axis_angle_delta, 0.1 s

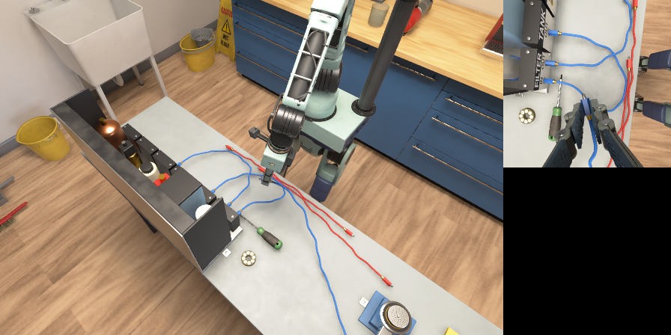R 387 56 187, 6 -15 -99, -93 -36 0, 13. Base. Camera 791 365 976, -42 -39 -82, -66 75 -2

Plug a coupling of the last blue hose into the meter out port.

position: -2.7 -4.3 -0.5; rotation: 0.02 0.07 1.00 6.5; gripper: 0.0
base: 0.0 0.0 0.0
